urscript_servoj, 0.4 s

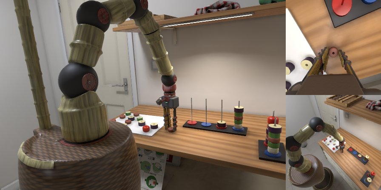R joints 0 24 39 89 0 27 10, 576 2 32, 1 0 -100, -18 -98 0, 38. Torso joints 310. Base. Camera -320 -594 482, 73 65 -23, 65 -76 -8
servoj([-0.0005, 0.4254, 0.6737, 1.5616, 0.0069, 0.4676, 0.1780])
rq_move(182)
set_torso([0.310])
set_base([0.000, 0.000, 0.0000])

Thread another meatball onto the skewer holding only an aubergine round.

rq_move(159)
set_base([0.000, 0.000, -0.0001])
